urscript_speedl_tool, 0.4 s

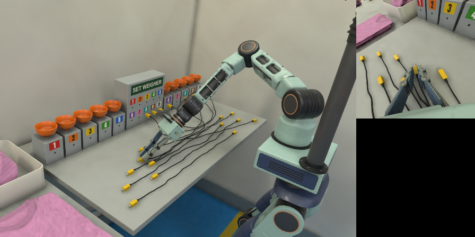R -61 668 1041, -62 70 -34, -47 1 88, 13. Camera 1518, 5 42 90, 99 -11 0

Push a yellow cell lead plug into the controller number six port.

speedl(in_tool([0.029, 0.033, -0.059, -0.05, 0.00, 0.05]), a=5)
rq_move(255)
